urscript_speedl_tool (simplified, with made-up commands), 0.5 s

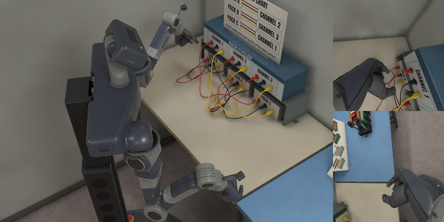R 194 1236 896, 45 44 78, 24 78 -57, 13, tips 15 27 124, 15 67 125, 6 43 74, -10 41 66, -22 39 60. L 66 1185 1768, 74 67 -1, 46 -51 -73, 28, tips 15 -17 124, 15 -77 125, 7 -44 74, -10 -41 66, -21 -39 60. Base. Camera 2266, -4 69 72, 100 6 0

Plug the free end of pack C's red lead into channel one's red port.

right: speedl(in_tool([0.000, 0.000, 0.000, 0.00, 0.00, 0.00]), a=5)
right: rq_move(220)
right: set_thumb([0.000, 0.000, 0.000])
right: set_index([0.000, 0.000, 0.000])
right: set_middle([0.000, 0.000, 0.000])
right: set_ring([0.000, 0.000, 0.000])
right: set_little([0.000, 0.000, 0.000])
left: speedl(in_tool([-0.134, 0.079, -0.153, -0.54, -0.03, 0.77]), a=5)
left: rq_move(181)
left: set_thumb([0.000, 0.000, 0.000])
left: set_index([0.000, 0.000, 0.000])
left: set_middle([0.000, 0.000, 0.000])
left: set_ring([0.000, 0.000, 0.000])
left: set_little([0.000, 0.000, 0.000])
set_base([0.000, 0.000, 0.000])
